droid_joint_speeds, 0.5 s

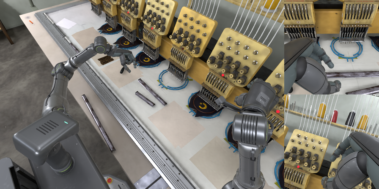R joints 76 40 108 46 -98 44, 703 -209 462, 53 41 -75, 82 0 58, 27, tips 18 24 148, 18 87 149, 7 52 89, -12 48 79, -26 46 71. L joints 34 72 112 79 -79 61, 621 417 184, 10 -54 -84, -97 -25 4, 20, tips 18 -29 148, 18 -83 149, 7 -52 88, -12 -48 79, -26 -47 71. Torso joints 578. Camera 131 -336 975, 39 52 -76, 80 -60 0

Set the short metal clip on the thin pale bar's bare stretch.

[-0.45, 0.20, 0.31, 0.32, 0.12, 0.28, 0.76, 0.000, 0.000, 0.000, 0.000, 0.000, 0.000, 0.000, 0.000, 0.000, 0.000, 0.000, 0.000, 0.000, 0.000, 0.000, -0.03, -0.11, 0.00, 0.02, 0.06, -0.15, 0.82, 0.000, 0.000, 0.000, 0.000, 0.000, 0.000, 0.000, 0.000, 0.000, 0.000, 0.000, 0.000, 0.000, 0.000, 0.000, 0.000]
